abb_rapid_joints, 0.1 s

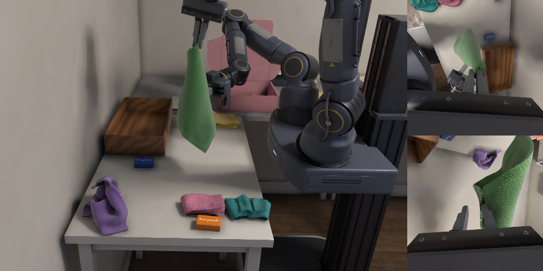R joints 38 56 61 138 -5 -45 113, 446 12 992, 71 69 -15, -70 72 0, 27. L joints -35 17 -1 80 -17 85 109, 432 59 1162, 15 -9 -98, 95 -26 17, 4. Torso joints 481. Base. Camera 440 1113 1371, -3 -91 -42, -100 2 3
T_ROB_R: MoveAbsJ [38.0,56.5,61.1,138.1,-5.5,-45.4,113.2], vmax, fine, tool0;
T_ROB_R: g_MoveTo 27.3;
T_ROB_L: MoveAbsJ [-35.4,17.0,-0.6,79.7,-17.0,84.5,109.5], vmax, fine, tool0;
T_ROB_L: g_MoveTo 4.1;
Set_torso [481.4];
Set_base [0.0,0.0,0.0];

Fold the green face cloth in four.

T_ROB_R: MoveAbsJ [36.3,58.6,60.2,136.3,-6.1,-46.1,112.7], vmax, fine, tool0;
T_ROB_L: MoveAbsJ [-35.4,17.0,-0.6,79.7,-17.0,84.6,109.7], vmax, fine, tool0;
T_ROB_L: g_MoveTo 0.0;
